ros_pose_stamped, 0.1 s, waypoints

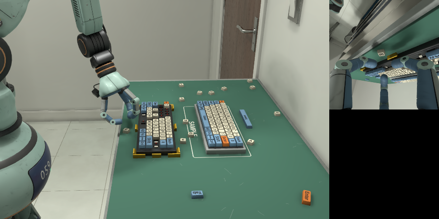R 303 197 49, 39 -32 -86, 88 39 25, 36, tips 0 -26 133, 23 13 133, -23 13 133. Base. Camera 379 -752 540, 3 90 -43, 100 -4 0
pose: {position: {x: 0.3026, y: 0.1969, z: 0.0486}, orientation: {x: 0.551, y: 0.793, z: -0.021, w: 0.260}}
gripper: {position: 0.0361}
thumb: {thumb_x: 0.0000, thumb_y: -0.0260, thumb_z: 0.1330}
index: {index_x: 0.0226, index_y: 0.0129, index_z: 0.1327}
middle: {middle_x: -0.0227, middle_y: 0.0132, middle_z: 0.1326}
base: {forward: 0.0000, left: 0.0000, turn_left: 0.000}

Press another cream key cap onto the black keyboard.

pose: {position: {x: 0.2997, y: 0.1929, z: 0.0436}, orientation: {x: 0.518, y: 0.812, z: -0.010, w: 0.270}}
gripper: {position: 0.0358}
thumb: {thumb_x: 0.0000, thumb_y: -0.0257, thumb_z: 0.1333}
index: {index_x: 0.0225, index_y: 0.0126, index_z: 0.1330}
middle: {middle_x: -0.0228, middle_y: 0.0132, middle_z: 0.1325}
base: {forward: -0.0002, left: 0.0002, turn_left: 0.000}
